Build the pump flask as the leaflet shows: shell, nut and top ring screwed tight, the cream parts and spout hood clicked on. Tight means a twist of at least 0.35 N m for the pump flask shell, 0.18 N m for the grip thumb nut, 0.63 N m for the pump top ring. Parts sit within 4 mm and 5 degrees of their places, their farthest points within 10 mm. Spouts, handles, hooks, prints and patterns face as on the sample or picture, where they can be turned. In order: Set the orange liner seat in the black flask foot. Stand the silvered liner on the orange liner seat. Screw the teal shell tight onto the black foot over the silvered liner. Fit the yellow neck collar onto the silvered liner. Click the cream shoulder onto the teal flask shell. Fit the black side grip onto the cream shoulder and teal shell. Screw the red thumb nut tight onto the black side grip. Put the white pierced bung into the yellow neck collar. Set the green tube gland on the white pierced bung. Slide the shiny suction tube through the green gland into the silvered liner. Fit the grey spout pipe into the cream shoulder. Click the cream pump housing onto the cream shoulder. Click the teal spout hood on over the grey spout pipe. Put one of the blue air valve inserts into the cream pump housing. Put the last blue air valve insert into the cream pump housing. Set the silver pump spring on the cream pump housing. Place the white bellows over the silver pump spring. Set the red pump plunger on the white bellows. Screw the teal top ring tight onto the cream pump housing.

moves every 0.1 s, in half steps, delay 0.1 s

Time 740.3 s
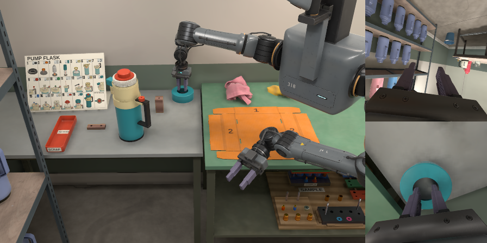C535 R491774719500600500404500528027e500665656 L535740498433539437569500427049e635703469

hold
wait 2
R500500500500500500515
R500500500500498500500
hold
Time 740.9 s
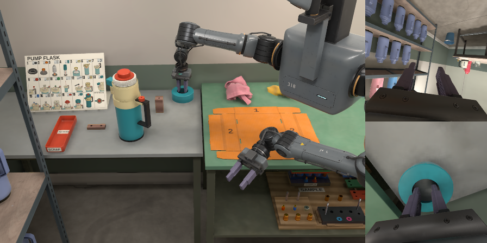C535 R491774719500600500404500527027e500666657 L535740498433539437569500427049e635702469

R500500500500498500500
hold
R500500500500502500500
hold
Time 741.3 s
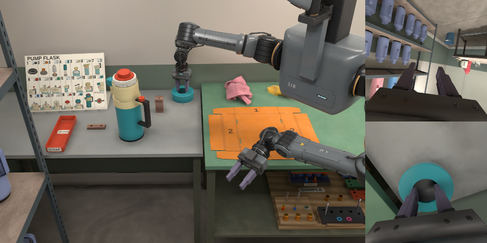C535 R491774719500600500404500527039e500666657 L535740498433539437569500427049e635702469

R500496500500502500500
R498482498
R495468493500498500500
R482452480500488500500e496474469
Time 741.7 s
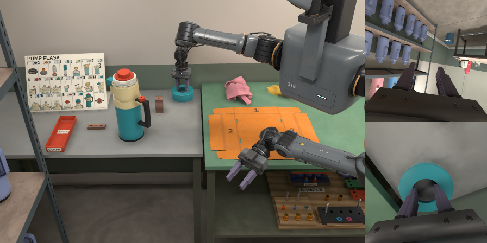C535 R491771719500600500404500527039e500664655 L535740498433539437569500427049e635702469

R470438466500480500500e496464455
R460428453500474500500
R454420446500470500500
R454418446500470500500
